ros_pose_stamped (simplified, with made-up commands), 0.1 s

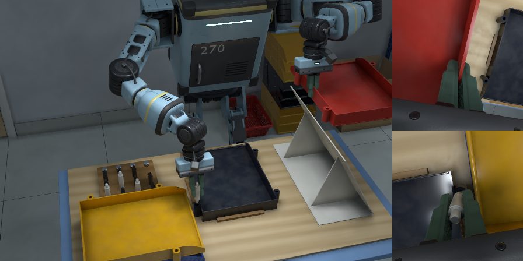R 629 -239 112, 26 2 -97, 5 -100 -1, 15. L 497 177 337, 26 0 -97, 0 -100 0, 3. Base. Camera 1759 -515 1240, -77 19 -60, 23 97 0
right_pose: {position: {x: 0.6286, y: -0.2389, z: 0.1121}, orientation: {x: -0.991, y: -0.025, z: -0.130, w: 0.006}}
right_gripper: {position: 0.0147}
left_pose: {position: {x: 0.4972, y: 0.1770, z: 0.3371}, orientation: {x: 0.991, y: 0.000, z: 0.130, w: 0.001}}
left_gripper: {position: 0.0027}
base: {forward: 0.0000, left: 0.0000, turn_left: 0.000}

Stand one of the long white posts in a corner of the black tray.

right_pose: {position: {x: 0.6285, y: -0.2394, z: 0.1056}, orientation: {x: -0.991, y: -0.025, z: -0.130, w: 0.006}}
right_gripper: {position: 0.0000}
left_pose: {position: {x: 0.4970, y: 0.1772, z: 0.3380}, orientation: {x: 0.991, y: 0.000, z: 0.130, w: -0.005}}
left_gripper: {position: 0.0003}
base: {forward: 0.0000, left: -0.0001, turn_left: 0.000}
